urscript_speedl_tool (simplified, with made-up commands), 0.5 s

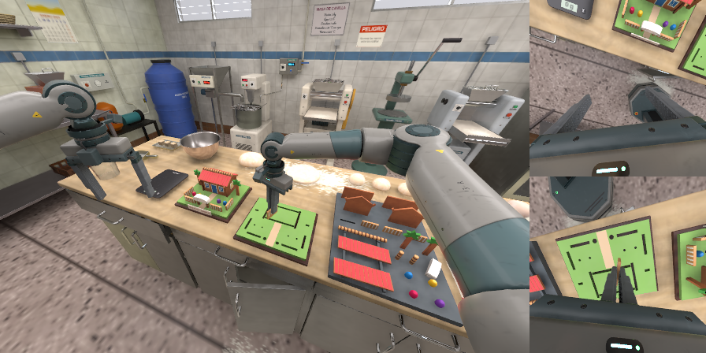R 30 489 479, 0 100 -1, -73 1 68, 6. L -409 342 396, 0 100 0, 100 0 9, 128. Base. Camera 594, 0 58 82, 100 0 0

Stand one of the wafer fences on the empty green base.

right: speedl(in_tool([0.097, 0.108, 0.049, 0.01, 0.01, -0.56]), a=5)
right: rq_move(254)
left: speedl(in_tool([0.000, 0.000, 0.001, 0.00, 0.00, 0.00]), a=5)
left: rq_move(0)
set_base([0.000, 0.000, 0.000])
